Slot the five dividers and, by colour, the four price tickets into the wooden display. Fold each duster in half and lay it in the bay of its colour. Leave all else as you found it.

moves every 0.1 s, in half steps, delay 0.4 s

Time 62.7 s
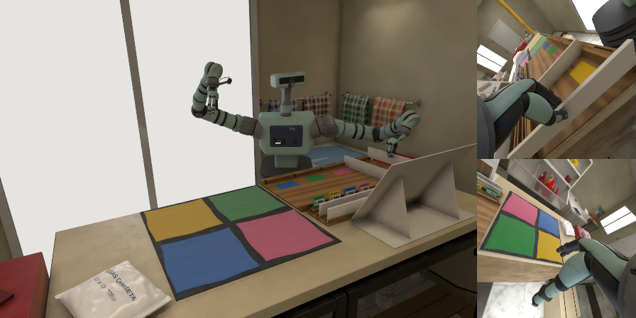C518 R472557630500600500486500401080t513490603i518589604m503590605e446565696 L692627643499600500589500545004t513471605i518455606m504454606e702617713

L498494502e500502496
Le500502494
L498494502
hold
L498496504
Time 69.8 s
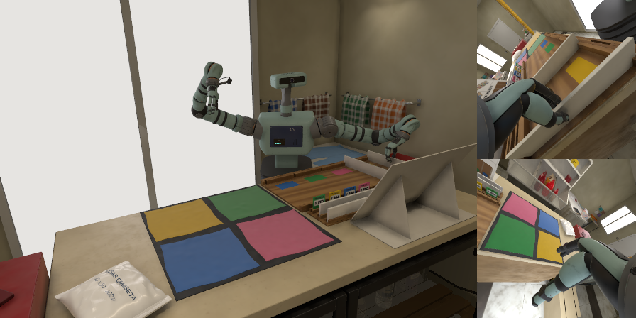C518 R472557630500600500486500401080t513490603i518589604m503590605e446566696 L692633643499600500589501545015t513476605i518449606m503448606e701622714

hold
hold
L498484504e502492494
L498470504e504484492
L498464502e506476494
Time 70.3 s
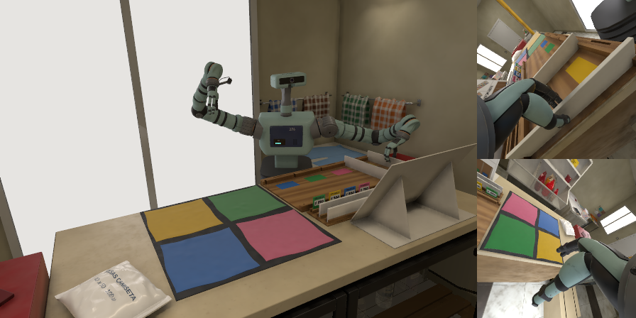C518 R472557630500600500486500401080t513490603i518589604m503590605e446566696 L692633643499600500589501545024t513479605i518443605m503443606e701622714

L500466502e506474494
L500468502e504480494
L500472502
L498480502
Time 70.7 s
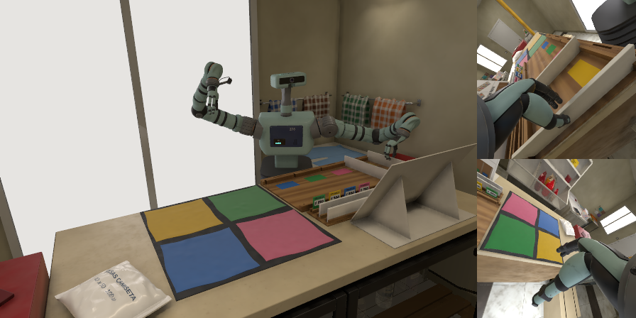C518 R472557630500600500486500401080t513490603i518589604m503590605e446566696 L692629643499600500589501545024t513479605i518443605m503443606e701620713

L498486500
L498488496500496500500
L498488494500494500500
L499488488500492500500
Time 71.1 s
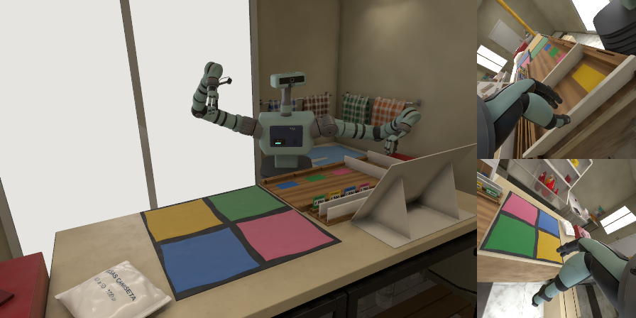C518 R472557630500600500486500401080t513490603i518589604m503590605e446566696 L692623643499600500589500545024t513479605i518443605m503443606e702615712

L497486482500488500500
L495486476500484500500
L495488472500480500500
L496490464498476500500
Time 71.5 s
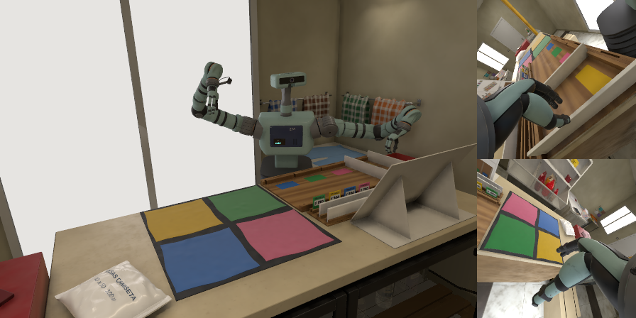C518 R472557630500600500486500401080t513490603i518589604m503590605e446566696 L692621642499600500588500548024t513479605i518443605m503443606e703614712

L496488458498472500500
L494488454500470500500
L494490448500468500500
L495492444498464498500
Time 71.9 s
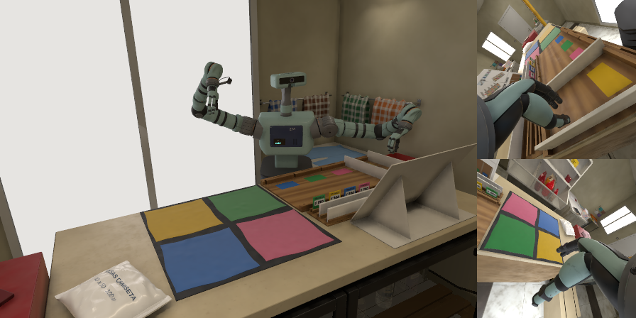C518 R472557630500600500486500401080t513490603i518589604m503590605e446566696 L691619635499600501581500559024t513479605i518443605m503443606e703612708

L493492442498462498500e497488470
L491492440498462500500e497482470
L493492440498462500500e495478470
L493494442498464498500e495472472
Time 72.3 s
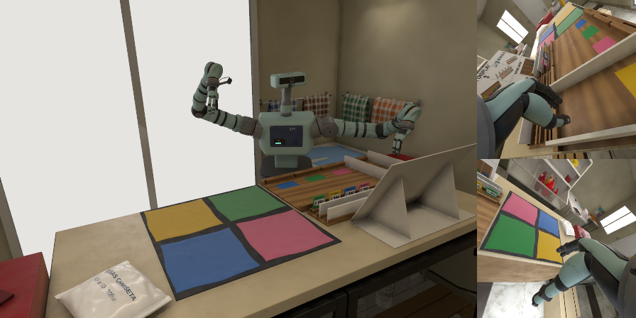C518 R472557630500600500486500401080t513490603i518589604m503590605e446566696 L690617624499600501565500576024t513479605i518442605m503443606e703609703

L493494446496466498500
L492498448498468500500
L492498450498472500500
L494500452498472500500
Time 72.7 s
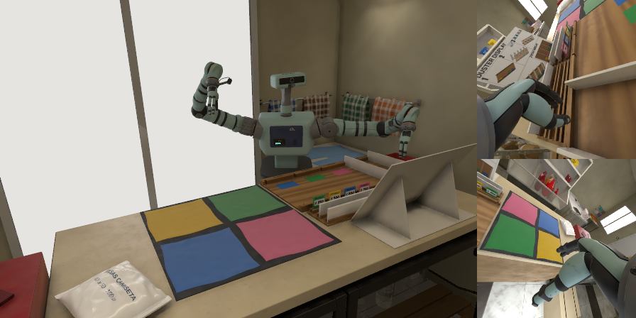C518 R472556630500600500486500401080t513490603i518589604m503590605e446566696 L689616609499600501540499592024t513479605i518442605m503443606e702605696

L494500454498472500500
L496502456496474500500
L496502456496474500500
L494504456498476500500
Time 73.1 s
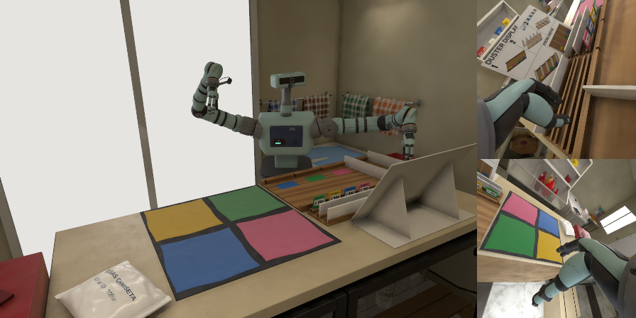C518 R472557630500600500486500401080t513490603i518589604m503590605e446566696 L688616598500600501518499598024t513479605i518442605m503443606e701595690

L494506458500478500500
L494506460498478500500
L494504464498480500500
L494504468498482498500
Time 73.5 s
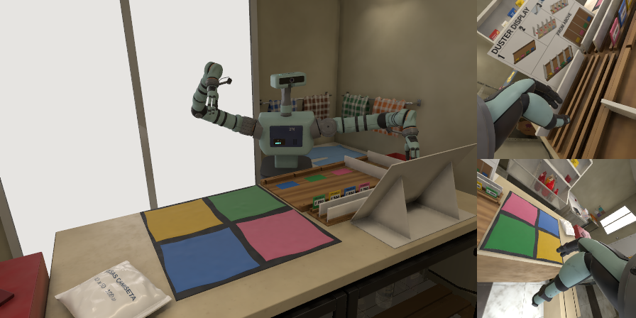C518 R472557631500600500486500401080t513490603i518589604m503590605e446566696 L687617587500600500497500600024t513479605i518442605m503443606e698590683

L494506468498482498500
L493506470500482500500
L495504472500484500500
L497504474498486498500
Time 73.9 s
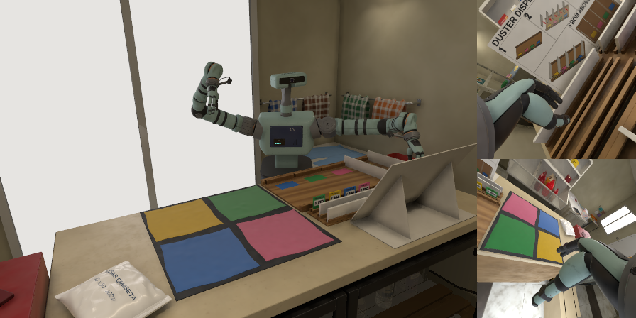C518 R472557630500600500486500401080t513490603i518589604m503590605e446566696 L687619578499600500482500598024t513479605i518442605m503443606e695596672

L497506478498488498500
L495504480498488500500
L497504480500488500500
L497504480500488500500
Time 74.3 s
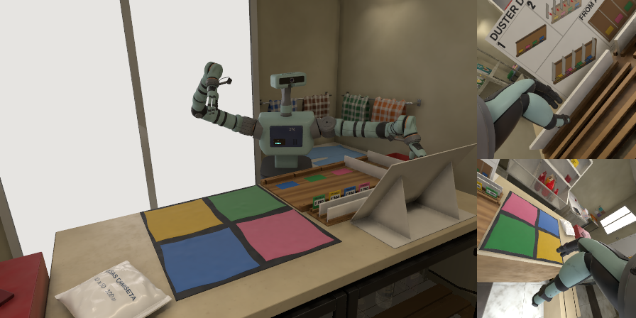C518 R472557630500600500486500401080t513490603i518589604m503590605e446566696 L686621571500600500469500595024t513479605i518442605m503443606e690599664

L497502482498490500500
L498500490498494498500
hold
hold
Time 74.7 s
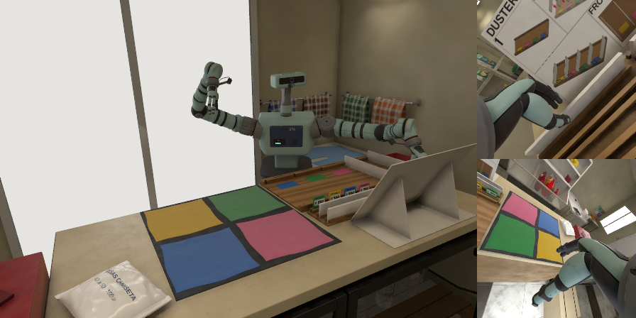C518 R472557630500600500486500401080t513490603i518589604m503590605e446566696 L686623566499600500460499592024t513479605i518442605m503443606e686601658

L500496504500500500500
hold
hold
L500504502
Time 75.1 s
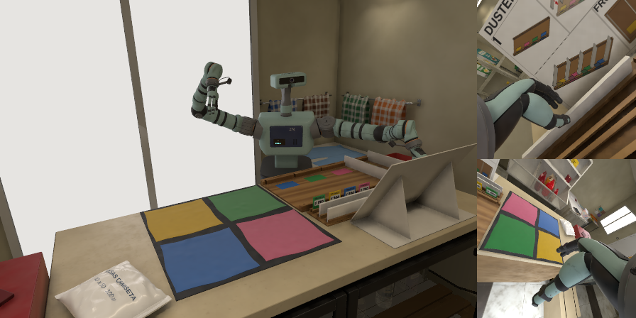C518 R472557630500600500486500401080t513490603i518589604m503590605e446566696 L685624563500600500457500590024t513479605i518442605m503443606e684601655

L500510502
L500516504
L500518504
L500520502
L500522502
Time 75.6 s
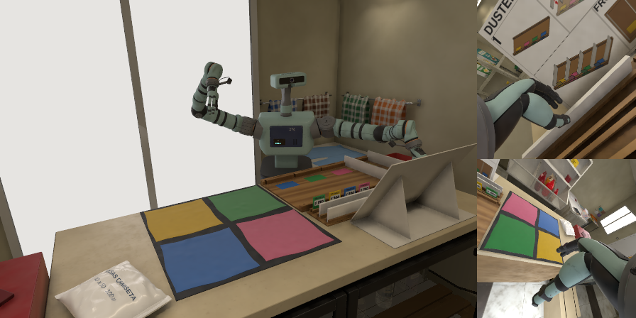C518 R472557630500600500486500401080t513490603i518589604m503590605e446566696 L685624563500600500457500590024t513479605i518442605m503443606e684601655

L500518502500498500500
L500512502
hold
hold
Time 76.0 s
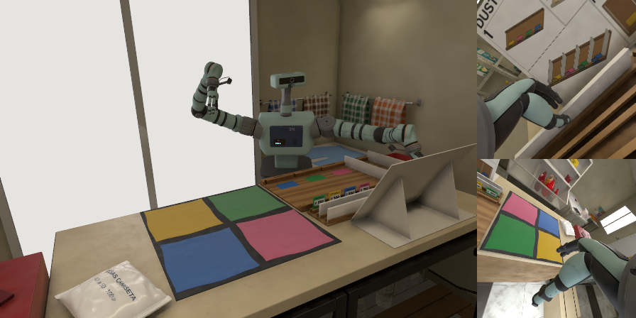C518 R472557630500600500486500401080t513490603i518589604m503590605e446566696 L685629563500600500457500590024t513479605i518442605m503443606e685603656

hold
Lt500492499i500504500m500506499
hold
L500498504i500504500m500506499
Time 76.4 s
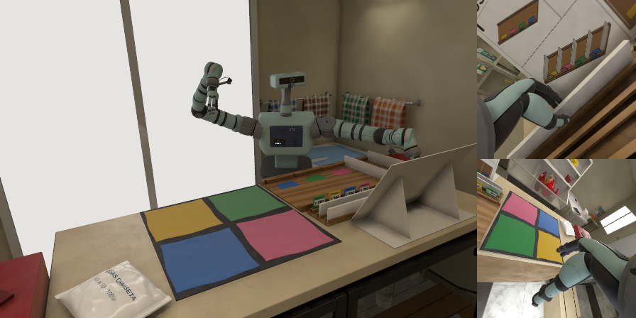C518 R472557630500600500486500401080t513490603i518589604m503590605e446566696 L686632563500600500456500590024t513479605i518442605m503443606e685605656

Lt500496500i500504500m500505500
Lt500497500i500504500
Lt500497500i500504500m500504500
Lt500496500i500505500m500505500
Lt500501500i500505500m500499500
